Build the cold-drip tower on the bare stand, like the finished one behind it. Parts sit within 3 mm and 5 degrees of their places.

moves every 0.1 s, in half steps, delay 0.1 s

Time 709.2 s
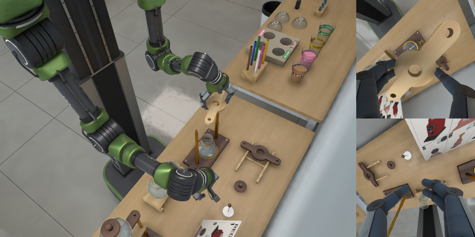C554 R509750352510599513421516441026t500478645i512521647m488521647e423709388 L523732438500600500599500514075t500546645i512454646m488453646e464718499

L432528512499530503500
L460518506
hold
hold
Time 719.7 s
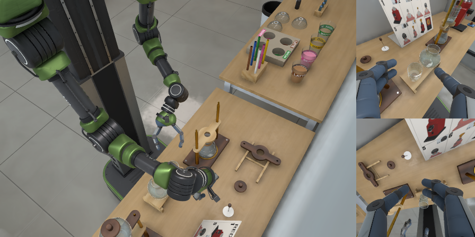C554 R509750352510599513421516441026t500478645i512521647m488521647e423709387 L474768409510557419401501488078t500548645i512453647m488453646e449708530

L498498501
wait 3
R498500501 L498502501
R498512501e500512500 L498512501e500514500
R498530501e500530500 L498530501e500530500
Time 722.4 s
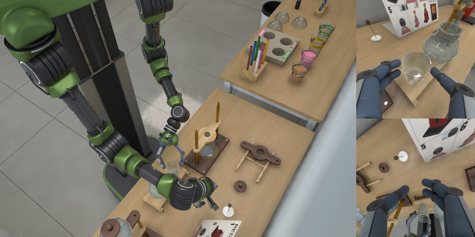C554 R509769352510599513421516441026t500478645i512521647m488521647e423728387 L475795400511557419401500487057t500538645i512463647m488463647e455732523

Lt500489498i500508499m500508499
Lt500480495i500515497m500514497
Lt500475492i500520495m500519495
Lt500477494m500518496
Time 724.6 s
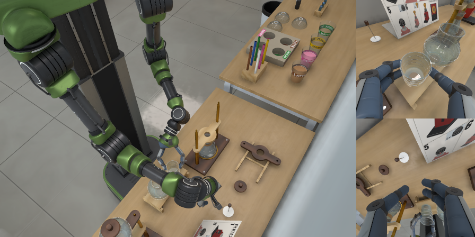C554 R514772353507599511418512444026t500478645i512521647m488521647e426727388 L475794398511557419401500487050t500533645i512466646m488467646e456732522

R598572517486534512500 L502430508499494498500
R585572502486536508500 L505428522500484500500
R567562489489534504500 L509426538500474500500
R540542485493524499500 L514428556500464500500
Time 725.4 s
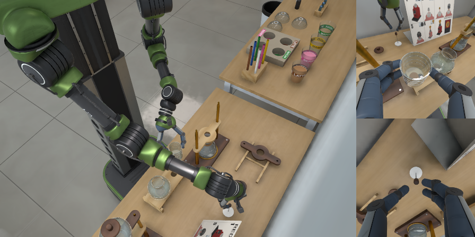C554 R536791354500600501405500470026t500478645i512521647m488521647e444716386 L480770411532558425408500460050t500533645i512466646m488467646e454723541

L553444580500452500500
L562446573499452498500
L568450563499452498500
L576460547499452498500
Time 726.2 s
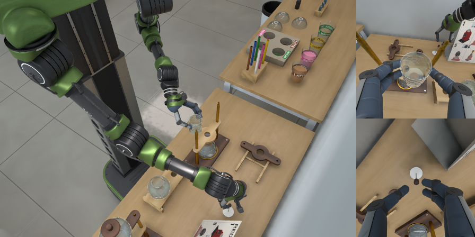C554 R536791354500600500405500470026t500478645i512521647m488521647e444716386 L503755432567558454445499417050t500533645i512466646m488467646e446712553

R500498500 L554510495500472500500
L530508497
L512502500
hold
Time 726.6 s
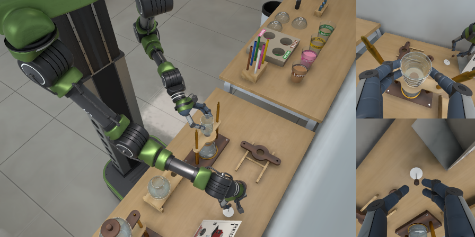C554 R536791354500600500405500470026t500478645i512521647m488521647e444716386 L514756432574558468461499408050t500533645i512466646m488467646e445718545

hold
hold
hold
hold
L497498499
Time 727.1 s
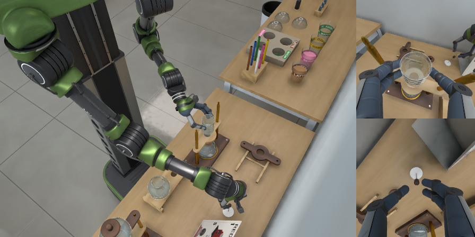C554 R536791354500600500405500470026t500478645i512521647m488521647e444716386 L515756432575558468461499408050t500533645i512466646m488467646e445718545

R497498499
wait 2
R497508499 L496500500
R498518501500502500500 L496502500
R496532502 L496506500502500499500
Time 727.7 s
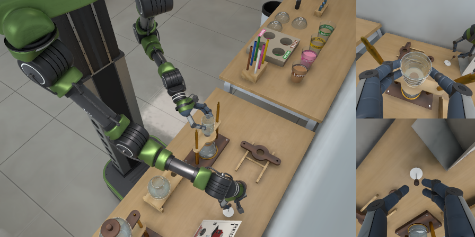C554 R536791354500600500405500470026t500478645i512521647m488521647e444716386 L514756431575558468461499408050t500533645i512466646m488467646e445718545

R496540502t500504500i500496500m500496500 L496510500
R496536502t500508500i500493500m500493500 L496516500
R497524499t500506498i500495498m500495498 L496522500
R498510501t500502500i500497500m500497500 L498528501
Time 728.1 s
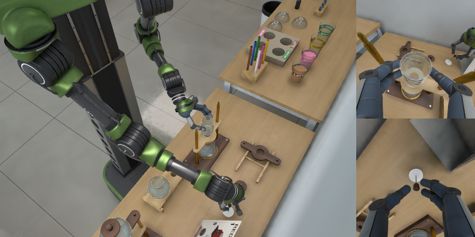C554 R536798354500600500404500471017t500483645i512517647m488517647e446715385 L514758431575558468461500408050t500533645i512466646m488467646e447718545

R498504501t500504500i500495500m500495500 L498532501
Rt500502501i500497501m500497501 L498530501
Rt500504500i500496500m500496500 L496526500
Rt500505498i500495498m500495498 L496518500
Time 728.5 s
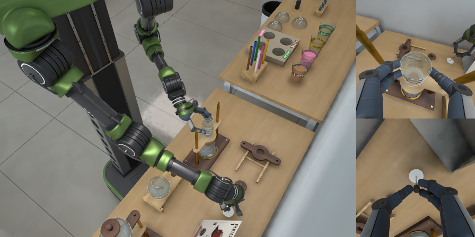C554 R536799354500600500404500471009t500486645i512513647m488513647e447714385 L514764431575558468461500408050t500533645i512466646m488467646e447719544

Rt500512495i500490496m500490496 L496512500
Rt500509496i500493497m500492497
Rt500505498i500498499m500494498 L498500501
Ri500499500m500493498
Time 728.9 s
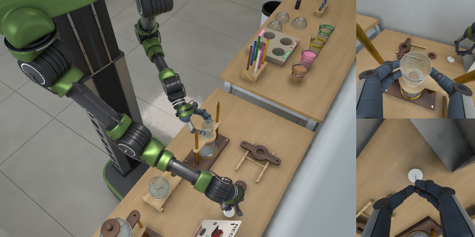C554 R536799354500600500404500471002t500490644i512507645m488511646e447714385 L514766431575558468461500408050t500533645i512466646m488467646e447719544

Rt500505498m500492497
hold
Lt500486497i500514497m500513497
R498488501t500504499 Lt500495499i500505499m500504499
R498474505498498501500m500493498 Lt500501500i500499500m500499500
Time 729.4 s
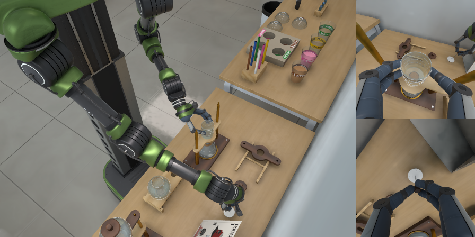C554 R536799354500600500404500471003t500490644i512508645m488511646e447714385 L514766432575558468461500408050t500534645i512466646m488467646e447719544

R498450522498492501500 Lt500502500i500498500m500498500
R498428542498486501500 Lt500503500i500497500m500497500
R499410564500480500500t500504499 Lt500503500i500496500m500496500
R497402582501476502500 L496498500t500512500i500488500m500488500
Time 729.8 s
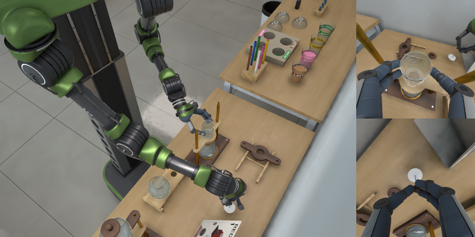C554 R536790358500600499406499466003t500489644i512507645m488511647e444717388 L514766431575558468461500408056t500537645i512463646m488464646e447719544

R494400594501472502500 L490494503i500490500
R491400596502470504500m500494498 L481488506t500508501i500493500
R487400598502470504500i500499500 L465476515
R482400596500472504500t500503499m500495498 L449468523502500499500
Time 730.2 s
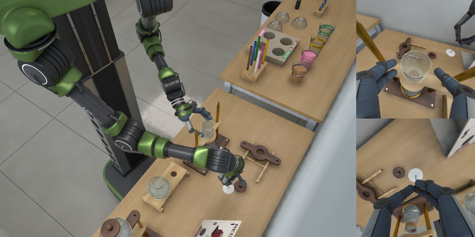C554 R536773374499600499413499450003t500489645i512507645m488511647e440722394 L512765432575558468461500408077t500548645i512454646m488454646e448719546

R477398597499474503500i500500501 L439478531509504500500
R475398596499476503500t500502499 L440498537515508503500t500504500i500496500m500496500
R472398595501476502500m500496498 L447532540525514504500t500506500i500494500m500494500
R469400594502476504500t500501500i500501500m500496499 L453560544533518507500
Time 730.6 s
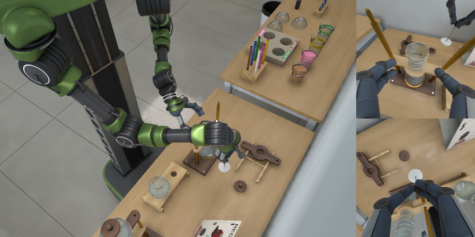C554 R532755391498600498422497438003t500489645i512508646m488511647e439724400 L503763437573561469458505409081t500550646i512452646m488452646e465714555

R466404596502476504500m500497499 L457580546541522508500
R464412601502476504500t500501500 L460584547541522508500
R460428611501474502500 L465580544536520508500
R458450616501474502500t500501500i500501500m500497499 L469570540532516508500
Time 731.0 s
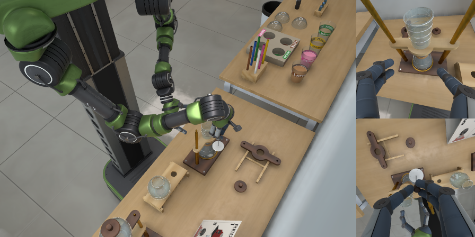C554 R526739408497600498432496427004t500488645i512508646m488511647e440723405 L496776446567570476447523418089t500554646i512448646m488448646e471712557

R456476615502476504500t500500499m500498499 L479548528522512506500
R460494606500478504500 L485526515514506504500
R468504579501484502500t500501500i500501500
R478506548501490502500t500503500i500499500m500496499
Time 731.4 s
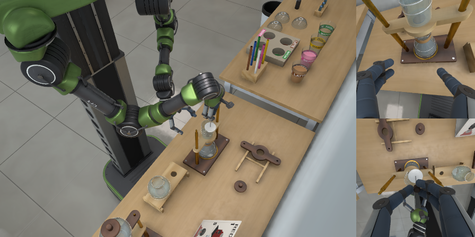C554 R519735427496600497443495418005t500488645i512509646m488511647e439725413 L493785450563575481441531426089t500554646i512448646m488448646e471712557

R488506520t500506498i500497499m500494498 L497498499500500500500
R495502507i500496499
Rt500504498i500498499m500495498
Rt500502500i500499500m500496499
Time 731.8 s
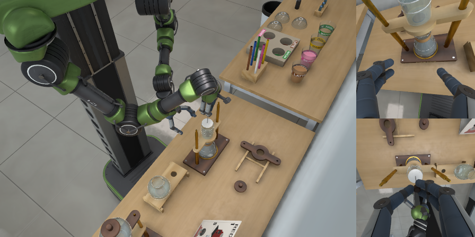C554 R517736432495600498446495416003t500489645i512508646m488511647e437725415 L493785450563575481441531426089t500554646i512448646m488448646e471712556

hold
Rt500502500m500497499 L497500499
R497498499499498498500t500501499
R496502500i500501500
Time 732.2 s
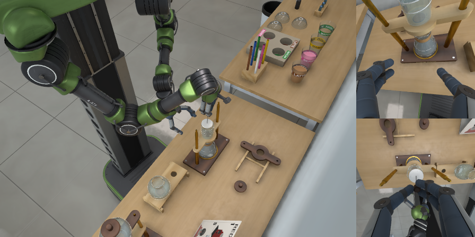C554 R517736432495600498446496416004t500488646i512508646m488511647e437725415 L493785450563575481441531426089t500554646i512448646m488448646e471712556

R496506502498498496500m500498499
R495512503498500496500t500501500
R496516502498500496500
R496522500t500502500i500499500m500497499
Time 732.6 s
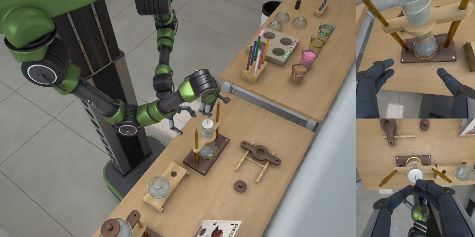C554 R517737432497600497446496416005t500488645i512509646m488511647e436726415 L493785450563575481441531426089t500554646i512448646m488448646e471712556

R496530500499500498500
R497538499
R497548499t500501499m500498499
R497554499i500501500
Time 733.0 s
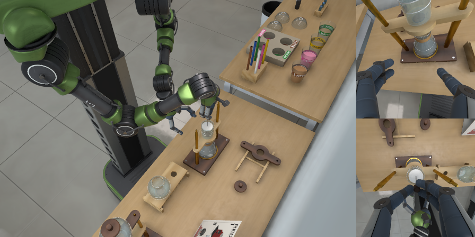C554 R517743432498600496446496416005t500488646i512509646m488511647e433728415 L493785450563575481441531426089t500554646i512448646m488448646e471712556

R497556499
R497552499t500501500
R496544500t500502499i500499499m500497499
R497532499t500503499i500498499
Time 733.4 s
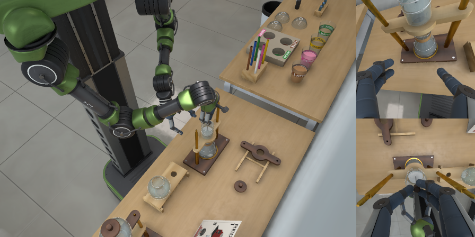C554 R517753432498600496446495416005t500488645i512509646m488511647e430729415 L493785450563575481441531426089t500554646i512448646m488448646e471712556

R497520499
R497512499m500496499
hold
hold
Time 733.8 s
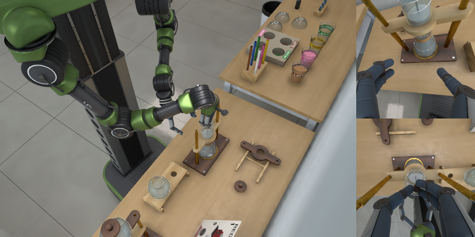C554 R517757432498600496446495416004t500488645i512509646m488511647e428730415 L493785450563575481441531426089t500554646i512448646m488448646e471712556

hold
Ri500499500m500497499
Rt500501500m500499500
Rt500499500i500501500m500501500
Rt500498500i500502500m500502500
Rt500497500i500504500m500503500
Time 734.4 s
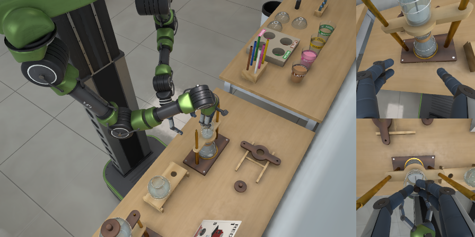C554 R517757432498600496446496416006t500488645i512509646m488512647e428730415 L493785450563575481441531426089t500554646i512448646m488448646e471712556

Rt500496500i500505500m500504500
Rt500492500i500510500m500509499
Rt500493500
Ri500507501
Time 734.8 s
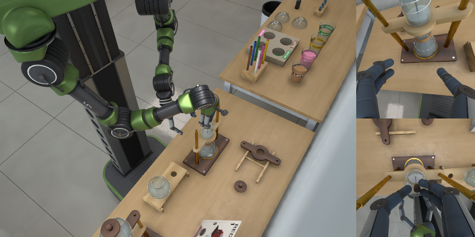C554 R517757432498600496446496416018t500482645i512516646m488517647e428730415 L493785450563575481441531426089t500554646i512448646m488448646e471712556

Rm500502500
Rt500499500
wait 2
R498496501
R498492501
R497476499
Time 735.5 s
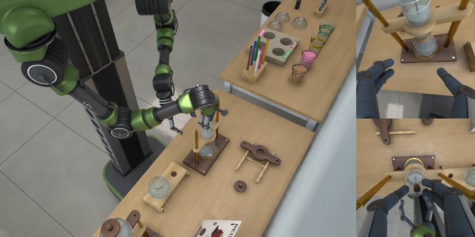C554 R517757432498600496446496416026t500478645i512521647m488521646e428730415 L493785450563575481441531426089t500554646i512448646m488448646e471712556

R495460498
R484436491
R469418480501500497500
R445408466502500495500
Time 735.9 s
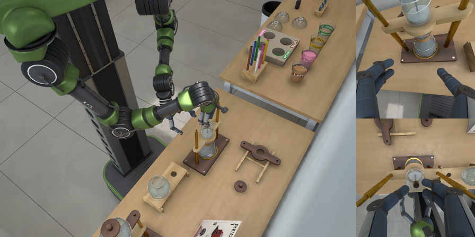C554 R516751432498600496446496416026t500478645i512521647m488521646e429730415 L493785450563575481441531426089t500554646i512448646m488448646e471712556

R425414454501502493500t500497500i500503500m500503500
R408444443499504489500t500489500i500511500m500511500
R396480438496506484500t500481500i500519500m500519500
R393526442494508481500t500475500i500525500m500525500
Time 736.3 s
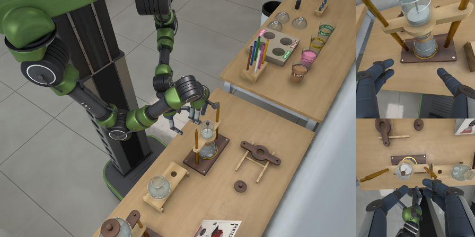C554 R506736424503600497445499416032t500475645i512524647m488524646e425731413 L493785450563575481441531426089t500554646i512448646m488448646e471712556

R396560447491510480500t500473500i500528500m500528500
R403586455489510479500t500475500i500526500m500528500
R407598459487510480500t500477500i500523500m500524500
R410602465485510481500i500516499
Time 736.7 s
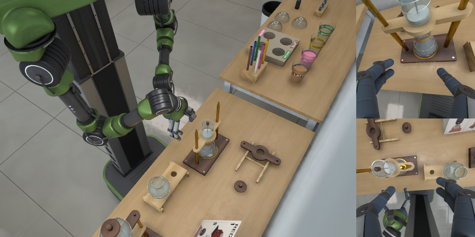C554 R489744414515599492441502419093t500445646i512554648m488555647e399738412 L492785450563575481441531426089t500554646i512448646m488448646e471712556

R411602466483512482500t500491499
R408600466482510483500
R406598465478510485500t500499500
R402596467477508487500 L493494488501502502500
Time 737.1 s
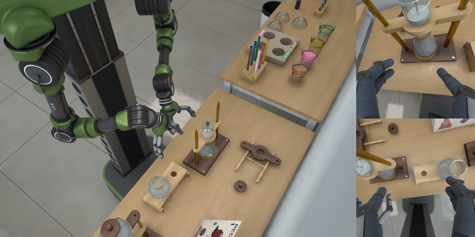C554 R474762408525595482436502423124t500429645i512570647m488570647e367735417 L492785450563575481441531426089t500554646i512448646m488448646e471712556

R402594467477508487500 L485490472500504504500
R402590467476506490500 L473478442503506510500
R407584467477506492500 L460472415503508514500
R424566473481504494500 L456462390503510519500
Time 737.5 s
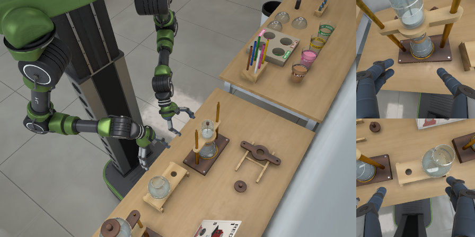C554 R457778402531590468432497426124t500429646i512570647m488570647e343725423 L490783446561577480439530427089t500554646i512448646m488448646e472715554

R447546481486504496500 L455460379504510520500
R471526488 L463458374504510520500
R488512495 L473458371502510520500
L491456371500510521500
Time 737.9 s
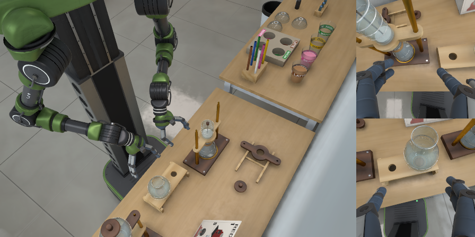C554 R446788398532585459431492428124t500429646i512570647m488570647e334718427 L482777426551583479432524431089t500554646i512448646m488448646e470727536

L507456371499510519500
L530456375498510517500
L547460381495508516500
L573462399492508515500
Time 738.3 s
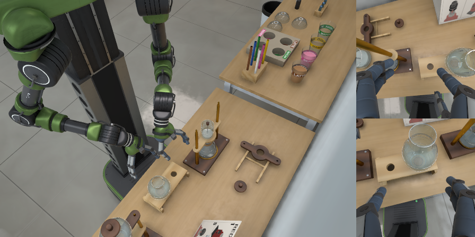C554 R445788397532585459430492429124t500429646i512570647m488570647e334718427 L482769403540588476425516436089t500554646i512448646m488448646e467736512

L595464419492506514500
L615470451492506511500
L625478480491506509500
L631488511492506507500
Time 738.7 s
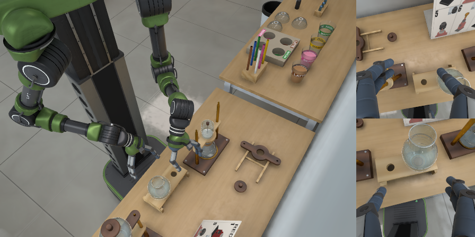C554 R445788397532585459430492429124t500429646i512570647m488570647e334718427 L497763388531590471422507438089t500554646i512448646m488448646e468738493

L631494536492504507500
L627502554494504506500
L621508568496504505500
L615516577496504502500
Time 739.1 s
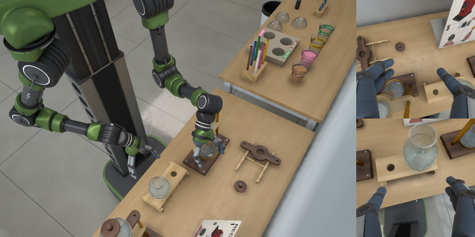C554 R446788397532585459430492429124t500429646i512570647m488570647e334718427 L520762392525590465419500441089t500554646i512448646m488448646e471738488

L611522583498504501500
L606530586501506502500
L604534587504506503500
L600542584505508502500
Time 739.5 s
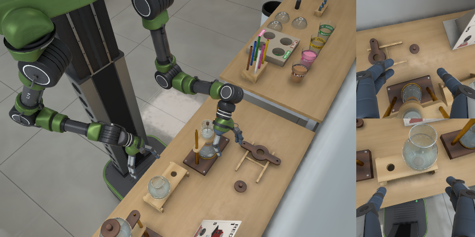C554 R446788397532585459430492429124t500429646i512570647m488570647e334718427 L539766405522590463418497444089t500554646i512448646m488448646e475738487

L598550583506508503500
L596562575508510502500
L594572567511510503500
L589584551515512503500
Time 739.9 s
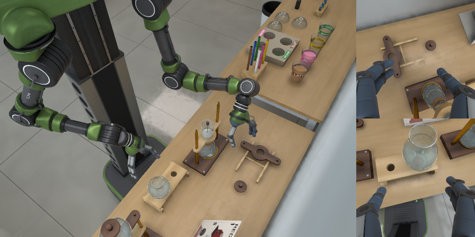C554 R446788397532585459430492429124t500429646i512570647m488570647e334718427 L557774420518592464415497448089t500554646i512448646m488448646e484736484

L584594536518514504500
L574598519519514506500
L565598503519514506500
L553588494517512507500
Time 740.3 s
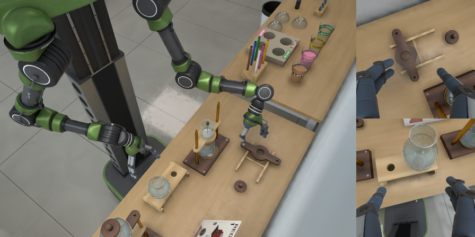C554 R446788397532585459430492429124t500429646i512570647m488570647e334718427 L572790427513595471411499455089t500554646i512448646m488448646e499732480

L540574490516510505500
L523550492511506503500
L511528496507504501500
L502510499
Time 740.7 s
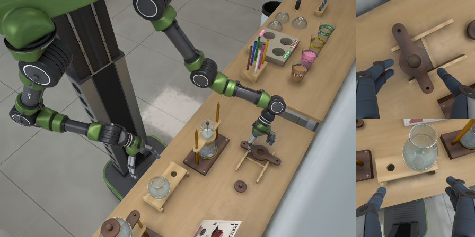C554 R446788397532585459430492429124t500429646i512570647m488570647e334718427 L580804426508598480408499461089t500554646i512448646m488448646e515723474

hold
hold
hold
hold
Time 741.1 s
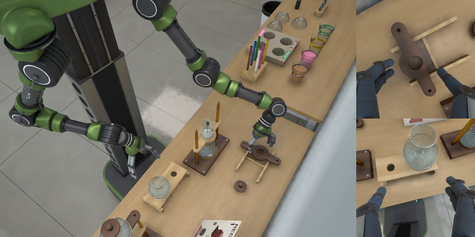C554 R446788397532585459430492429124t500429646i512570647m488570647e334718427 L581806426508598481408500462089t500554646i512448646m488448646e517722473

hold
hold
R498500501
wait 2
L499508498
L501520497
L503534494
L505542493t500496500i500505500m500505500
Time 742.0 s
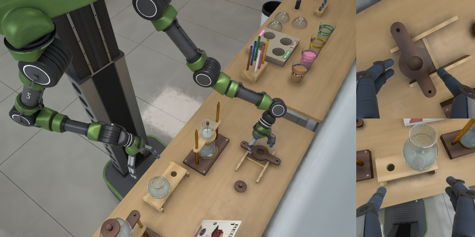C554 R446788397532585459430492429124t500429646i512570647m488570647e334718427 L581807425508598481408500462089t500554646i512448646m488448646e518722472

L503538494t500489500i500512500m500512500
L500528496t500489500
L499514498t500498500i500502500m500502500
Lt500488499i500508500m500508500
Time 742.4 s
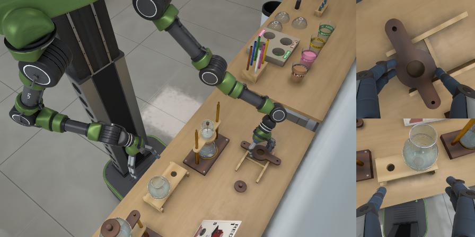C554 R446788397532585459430492429124t500429646i512570647m488570647e334718427 L582814424508598481408500462078t500549646i512454646m488454646e524716470

Lt500477497i500517499m500516499
Lt500472496i500521498m500521498
Li500522498
Lt500472495i500525497m500524497
hold
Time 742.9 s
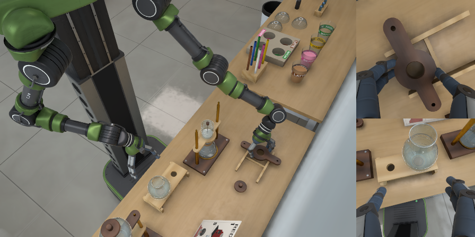C554 R446788397532585459430492429124t500429646i512570647m488570647e334718427 L582815424508598481408500462075t500546645i512454646m488454646e525716469

hold
R499494503 L498496501
R499482503e500484500 L498482501e498486501
R498464501e498466501 L498462501e496470502
R498446501e499450503 L498444501e493458504
R498438501e498446501 L496436502e489458506
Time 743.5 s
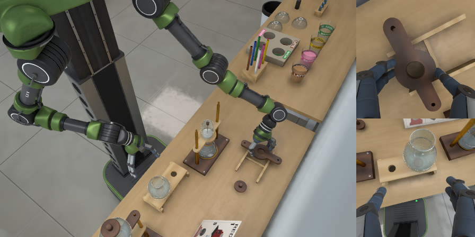C554 R446785397532585459431492429124t500429646i512570647m488570647e334716427 L582811424508598481408500462075t500546645i512454646m488454646e524714469

R498440501e498448501 L496438502e493456504
R498450501e501450502 L498448501e502448499
R498468501e503456501 L498466501e513442495
Le513460495
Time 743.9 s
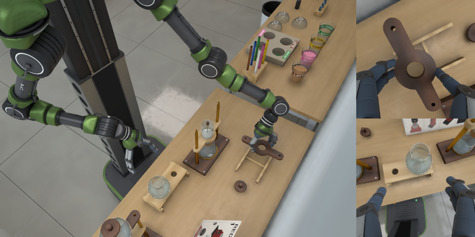C554 R446775397532585459431492429124t500429646i512570647m488570647e333707427 L582801424508598481408500462075t500546645i512454646m488454646e523706470

hold
hold
hold
hold
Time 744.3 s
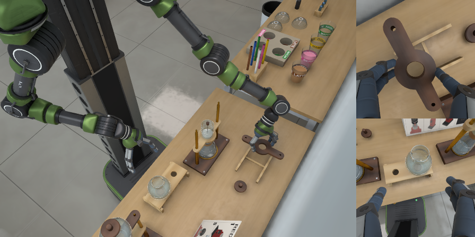C554 R446774397532585459430492429124t500429646i512570647m488570647e334704427 L582800424508598481408500462075t500546645i512454646m488454646e525701469

R505506488500504496500 L495492498500494500500
R515516474500510491500 L493488495500488500500
R527528453500518487500 L487478489500476500500
R534534441500522484500 L484468484500464500500
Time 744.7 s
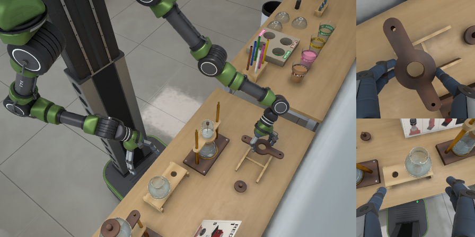C554 R447776394533584458428494431124t500429646i512570647m488570647e335704429 L581799423509598481409500458075t500546645i512454646m488454646e522703470

R529530448500520487500 L476458481500456500500
R518520463500512491500 L469452480500454500500
R507508483500506496500 L462446484499452498500
L455442488499452498500
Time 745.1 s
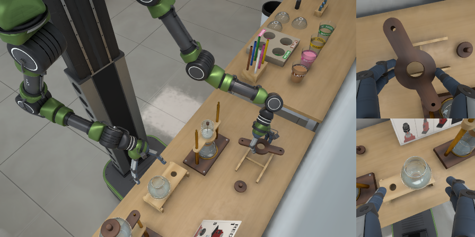C554 R452780386535582454421499439124t500429646i512570647m488570647e343708434 L577792420513598485423500436075t500546645i512454646m488454646e510712473

L448436492500452500500
R498500501 L443432495500452500500
L440428499500452500500
L436426500500452500500
